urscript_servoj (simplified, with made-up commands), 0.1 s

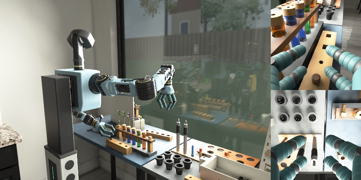R joints 120 90 -108 113 95 -101 -67, 383 -419 340, 0 1 -100, 0 100 1, 28, tips 18 -23 131, 19 22 131, -19 22 131, -19 -22 131. L joints 4 52 -68 115 -40 9 150, 269 -14 97, 25 -92 -31, -96 -26 0, 28, tips 19 22 131, 19 -22 131, -19 -22 131, -19 22 131. Torso joints 805. Base. Camera -636 -1184 673, 69 70 -18, 71 -71 -2
right: servoj([2.1009, 1.5756, -1.8855, 1.9721, 1.6579, -1.7669, -1.1680])
right: rq_move(191)
right: set_thumb([0.018, -0.023, 0.131])
right: set_index([0.019, 0.022, 0.131])
right: set_middle([-0.019, 0.022, 0.131])
right: set_ring([-0.019, -0.022, 0.131])
left: servoj([0.0723, 0.9012, -1.1881, 2.0023, -0.6967, 0.1507, 2.6125])
left: rq_move(192)
left: set_thumb([0.019, 0.022, 0.131])
left: set_index([0.019, -0.022, 0.131])
left: set_middle([-0.019, -0.022, 0.131])
left: set_ring([-0.019, 0.022, 0.131])
set_torso([0.805])
set_base([0.000, 0.000, 0.0000])

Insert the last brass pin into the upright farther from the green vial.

right: rq_move(190)
right: set_ring([-0.019, -0.023, 0.131])
left: servoj([0.0190, 0.8458, -1.1405, 1.9160, -0.6890, 0.2038, 2.5569])
left: set_middle([-0.019, -0.023, 0.131])
left: set_ring([-0.019, 0.023, 0.132])
set_base([0.000, 0.000, -0.0001])
